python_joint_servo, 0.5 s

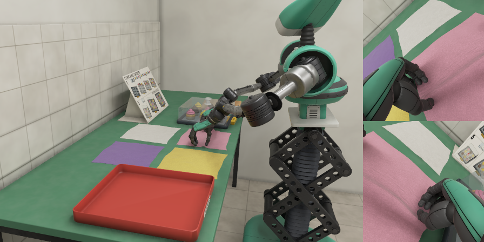R joints 45 45 -68 114 20 -67 65, 467 -93 13, 1 6 -100, 100 9 2, 5, tips 15 40 122, 21 60 124, 4 61 123, -12 64 122, -28 64 109. L joints 63 50 -87 114 25 -61 76, 468 106 16, 1 -7 -100, -100 8 -1, 35, tips 15 -19 125, 21 -68 125, 4 -72 125, -12 -65 122, -28 -67 109. Torso joints 277. Base. Camera 205 1543 585, 23 -92 -30, -97 -25 2
right.servo_j([0.779, 0.784, -1.181, 1.986, 0.357, -1.169, 1.139])
right.gripper.move(0.005)
right.move_thumb(0.015, 0.040, 0.122)
right.move_index(0.021, 0.060, 0.124)
right.move_middle(0.004, 0.061, 0.123)
right.move_ring(-0.012, 0.064, 0.122)
right.move_little(-0.028, 0.064, 0.109)
left.servo_j([1.095, 0.871, -1.524, 1.998, 0.445, -1.071, 1.328])
left.gripper.move(0.035)
left.move_thumb(0.015, -0.019, 0.125)
left.move_index(0.021, -0.068, 0.125)
left.move_middle(0.004, -0.072, 0.125)
left.move_ring(-0.012, -0.065, 0.122)
left.move_little(-0.028, -0.067, 0.109)
torso.move(0.277)
base.move(0.000, 0.000, 0.000)

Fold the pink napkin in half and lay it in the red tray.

right.servo_j([0.782, 0.784, -1.178, 1.985, 0.366, -1.171, 1.136])
right.gripper.move(0.000)
right.move_thumb(0.015, 0.042, 0.124)
right.move_index(0.021, 0.055, 0.125)
right.move_middle(0.004, 0.056, 0.125)
right.move_ring(-0.012, 0.053, 0.122)
right.move_little(-0.027, 0.054, 0.109)
left.servo_j([1.096, 0.870, -1.523, 1.995, 0.443, -1.069, 1.328])
left.gripper.move(0.021)
left.move_thumb(0.015, -0.029, 0.125)
left.move_index(0.021, -0.058, 0.126)
left.move_middle(0.004, -0.070, 0.125)
left.move_ring(-0.012, -0.056, 0.122)
left.move_little(-0.028, -0.057, 0.109)
